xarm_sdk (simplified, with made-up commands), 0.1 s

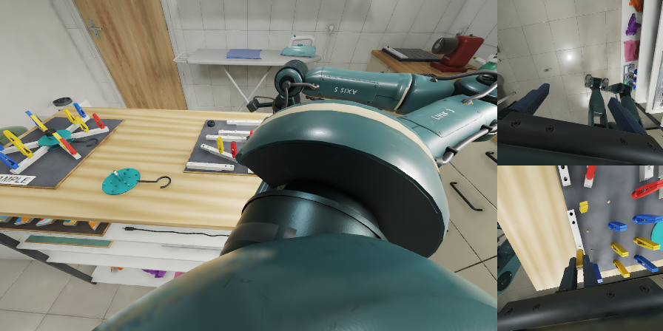R 161 -487 100, 1 0 -100, 35 -94 0, 11. L 292 320 165, 0 0 -100, 0 -100 0, 110. Base. Head -65 45. Camera 64 -74 458, 30 -64 -70, -90 -43 0
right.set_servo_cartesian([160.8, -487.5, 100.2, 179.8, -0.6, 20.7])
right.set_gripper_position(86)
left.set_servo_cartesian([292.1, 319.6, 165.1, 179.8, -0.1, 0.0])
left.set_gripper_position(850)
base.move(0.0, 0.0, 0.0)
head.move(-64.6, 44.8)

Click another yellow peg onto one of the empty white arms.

right.set_servo_cartesian([163.5, -486.2, 96.2, 179.8, -0.6, 20.7])
right.set_gripper_position(1)
base.move(0.0, 0.1, 0.0)
